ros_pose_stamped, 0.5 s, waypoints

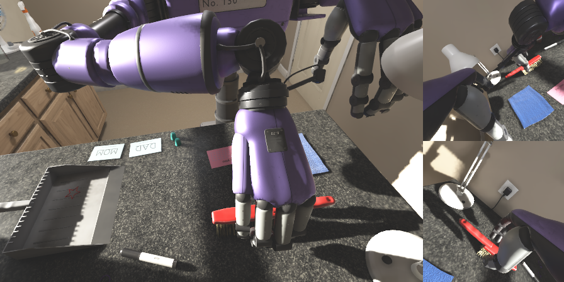R 863 -69 972, 0 -6 -100, 100 -1 0, 63, tips 26 37 218, 36 126 220, 7 126 220, -22 127 213, -48 130 191. L 644 162 1132, 0 0 -100, -100 0 0, 168, tips 26 19 216, 37 -182 218, 7 -183 219, -22 -184 213, -49 -181 180. Camera 1068 -201 1423, -71 5 -70, 14 99 -7
right_pose: {position: {x: 0.8630, y: -0.0689, z: 0.9721}, orientation: {x: 0.712, y: 0.702, z: -0.021, w: 0.024}}
right_gripper: {position: 0.0627}
right_thumb: {thumb_x: 0.0261, thumb_y: 0.0373, thumb_z: 0.2179}
right_index: {index_x: 0.0364, index_y: 0.1264, index_z: 0.2198}
right_middle: {middle_x: 0.0071, middle_y: 0.1261, middle_z: 0.2199}
right_ring: {ring_x: -0.0218, ring_y: 0.1265, ring_z: 0.2125}
right_little: {little_x: -0.0480, little_y: 0.1300, little_z: 0.1911}
left_pose: {position: {x: 0.6440, y: 0.1619, z: 1.1324}, orientation: {x: -0.708, y: 0.707, z: 0.001, w: 0.001}}
left_gripper: {position: 0.1680}
left_thumb: {thumb_x: 0.0264, thumb_y: 0.0186, thumb_z: 0.2162}
left_index: {index_x: 0.0368, index_y: -0.1824, index_z: 0.2183}
left_middle: {middle_x: 0.0070, middle_y: -0.1830, middle_z: 0.2192}
left_ring: {ring_x: -0.0219, ring_y: -0.1839, ring_z: 0.2128}
left_little: {little_x: -0.0490, little_y: -0.1808, little_z: 0.1800}

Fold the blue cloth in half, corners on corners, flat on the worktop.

right_pose: {position: {x: 0.8635, y: -0.0690, z: 0.9820}, orientation: {x: 0.712, y: 0.702, z: -0.021, w: 0.024}}
right_gripper: {position: 0.0631}
right_thumb: {thumb_x: 0.0262, thumb_y: 0.0375, thumb_z: 0.2179}
right_index: {index_x: 0.0364, index_y: 0.1265, index_z: 0.2198}
right_middle: {middle_x: 0.0071, middle_y: 0.1262, middle_z: 0.2199}
right_ring: {ring_x: -0.0218, ring_y: 0.1273, ring_z: 0.2132}
right_little: {little_x: -0.0481, little_y: 0.1302, little_z: 0.1911}
left_pose: {position: {x: 0.6441, y: 0.1619, z: 1.1324}, orientation: {x: -0.708, y: 0.707, z: 0.001, w: 0.001}}
